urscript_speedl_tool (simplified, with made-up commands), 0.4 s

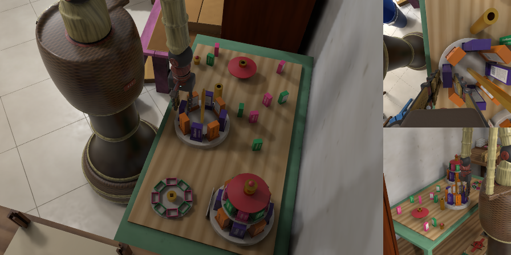R -33 1101 822, 1 100 1, 96 -1 -28, 38. Base. Camera 1986, 0 84 54, 100 0 0

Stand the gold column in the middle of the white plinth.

speedl(in_tool([0.006, 0.003, -0.042, 0.00, 0.00, 0.04]), a=5)
rq_move(181)
set_base([0.000, 0.000, 0.000])
